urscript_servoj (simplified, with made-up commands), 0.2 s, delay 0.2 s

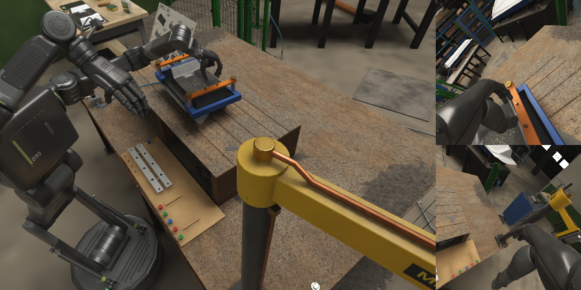R joints 130 3 -80 72 -90 101 -111, 431 71 639, -1 0 -100, 100 0 -1, 96, tips 15 -12 123, 21 106 124, 4 106 125, -13 107 122, -28 104 102. L joints 76 69 -47 88 49 -99 53, 482 551 436, 1 1 -100, -64 -76 -1, 35, tips 15 -22 125, 24 -72 125, 6 -72 125, -10 -40 66, -22 -39 59. Torso joints 378. Base. Camera 885 -399 1090, -27 63 -73, 94 33 -5
right: servoj([2.2691, 0.0452, -1.3946, 1.2485, -1.5753, 1.7584, -1.9352])
right: rq_move(0)
right: set_thumb([0.015, -0.012, 0.123])
right: set_index([0.021, 0.106, 0.124])
right: set_middle([0.004, 0.106, 0.125])
right: set_ring([-0.013, 0.107, 0.122])
right: set_little([-0.028, 0.104, 0.102])
left: servoj([1.3278, 1.2097, -0.8192, 1.5369, 0.8535, -1.7326, 0.9269])
left: rq_move(161)
left: set_thumb([0.015, -0.022, 0.125])
left: set_index([0.024, -0.072, 0.125])
left: set_middle([0.006, -0.072, 0.125])
left: set_ring([-0.010, -0.040, 0.066])
left: set_little([-0.022, -0.039, 0.059])
set_torso([0.378])
set_base([0.000, 0.000, 0.0000])

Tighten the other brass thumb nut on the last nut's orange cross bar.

right: servoj([2.2676, 0.0439, -1.3959, 1.2484, -1.5766, 1.7568, -1.9343])
left: servoj([1.3698, 1.2440, -0.8925, 1.8365, 0.9132, -2.0130, 1.3378])
left: set_middle([0.006, -0.071, 0.125])
left: set_little([-0.021, -0.039, 0.059])
